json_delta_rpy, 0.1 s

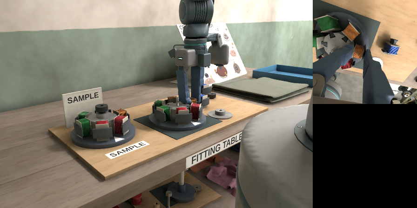R 515 -220 64, -1 -1 -100, 3 -100 1, 30. Camera -17 343 292, 75 -59 -31, -62 -78 -1

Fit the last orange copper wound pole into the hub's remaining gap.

{"arm": {"position": {"x": 0.1, "y": -0.7, "z": 0.6}, "rotation": {"roll": 0.1, "pitch": 0.1, "yaw": 0.1}, "grip": 0.45}}
